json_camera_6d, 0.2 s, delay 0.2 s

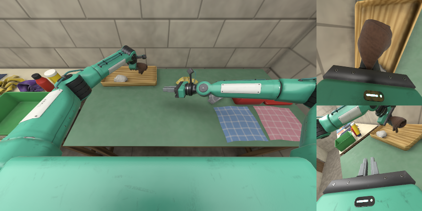R 44 -96 618, -87 -8 48, 44 -55 71, 10. L -181 -314 868, 3 6 100, -5 100 -6, 10. Base. Head 0 54. Camera 661, 0 -58 -82
{"right": {"position": [0.044, -0.096, 0.618], "rotation": [-0.203, -0.834, -0.513, 0.440, -0.546, 0.713], "gripper": 0.010}, "left": {"position": [-0.181, -0.314, 0.868], "rotation": [0.998, 0.046, -0.031, -0.048, 0.997, -0.057], "gripper": 0.010}, "base": [0.000, 0.000, 0.000], "head": [0.002, 0.948]}

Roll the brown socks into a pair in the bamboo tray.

{"right": {"position": [0.044, -0.096, 0.618], "rotation": [-0.203, -0.834, -0.513, 0.439, -0.546, 0.713], "gripper": 0.010}, "left": {"position": [-0.183, -0.307, 0.894], "rotation": [0.999, 0.040, -0.027, -0.041, 0.998, -0.045], "gripper": 0.006}, "base": [0.000, 0.000, 0.000], "head": [0.003, 0.948]}
